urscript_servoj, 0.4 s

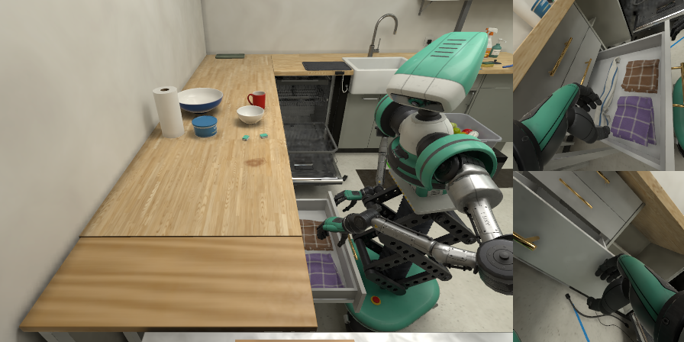R joints -15 53 -62 94 -91 -64 140, 210 -251 515, 50 1 -87, 87 1 50, 46, tips 15 16 124, 21 78 126, 4 77 126, -12 78 122, -27 80 110. L joints 29 81 -48 135 57 -39 8, 370 179 749, 0 0 -100, -66 75 0, 46, tips 15 -16 124, 21 -77 125, 4 -77 125, -13 -78 121, -27 -80 109. Torso joints 184. Base. Camera 634 891 1557, 3 -82 -57, -100 -3 -1
servoj([-0.2654, 0.9211, -1.0810, 1.6330, -1.5964, -1.1184, 2.4490]) # right
rq_move(133) # right
set_thumb([0.015, 0.016, 0.124]) # right
set_index([0.021, 0.078, 0.126]) # right
set_middle([0.004, 0.077, 0.126]) # right
set_ring([-0.012, 0.078, 0.122]) # right
set_little([-0.027, 0.080, 0.110]) # right
servoj([0.5023, 1.4177, -0.8347, 2.3615, 0.9932, -0.6755, 0.1337]) # left
rq_move(132) # left
set_thumb([0.015, -0.016, 0.124]) # left
set_index([0.021, -0.077, 0.125]) # left
set_middle([0.004, -0.077, 0.125]) # left
set_ring([-0.013, -0.078, 0.121]) # left
set_little([-0.027, -0.080, 0.109]) # left
set_torso([0.184])
set_base([0.000, 0.000, 0.0000])

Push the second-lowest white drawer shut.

servoj([-0.2459, 0.9211, -1.0697, 1.6371, -1.5796, -1.0920, 2.4390]) # right
rq_move(131) # right
servoj([0.5031, 1.4153, -0.8348, 2.3596, 0.9944, -0.6772, 0.1319]) # left
rq_move(133) # left
set_middle([0.004, -0.078, 0.125]) # left
set_ring([-0.012, -0.078, 0.121]) # left
